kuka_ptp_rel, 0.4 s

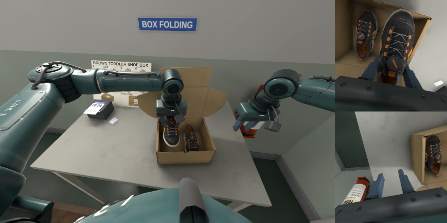R joints 95 55 -94 111 87 -84 46, 458 -232 174, 14 3 -99, -17 98 1, 36. L joints 93 23 -95 99 85 -86 88, 463 53 153, 13 3 -99, -21 98 0, 55. Torso joints 411. Base. Head 9 41. Camera 113 12 527, 74 11 -66, 15 -99 0

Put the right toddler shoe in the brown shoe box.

R: PTP_REL {A1 -0.03, A2 0.04, A3 0.00, A4 -0.04, A5 0.01, A6 0.04, A7 -0.08}
L: PTP_REL {A1 -0.13, A2 -0.54, A3 0.21, A4 -0.84, A5 0.17, A6 -0.01, A7 -0.62}
L: GRIP(49.0)
